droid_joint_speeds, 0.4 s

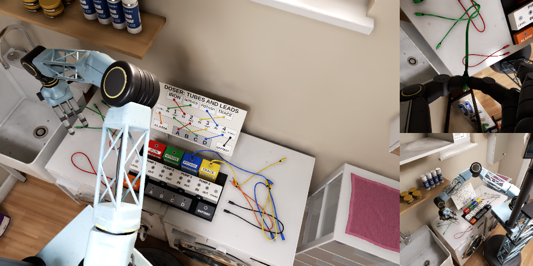R joints -30 64 60 87 -56 70 -155, 372 657 306, -4 -9 -99, -23 -97 10, 3, tips 0 -16 157, 30 95 176, 0 11 160, -30 101 174. Torso joints 766. Base. Camera 169 -161 1401, 39 28 -88, 64 -76 5

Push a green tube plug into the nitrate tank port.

[0.11, -0.18, 0.17, 0.02, 0.14, 0.17, -0.02, 1.00, 0.000, 0.000, 0.000, 0.000, 0.000, 0.000, 0.000, 0.000, 0.000, 0.000, 0.000, 0.000, 0.001, 0.000, 0.000, 0.000]
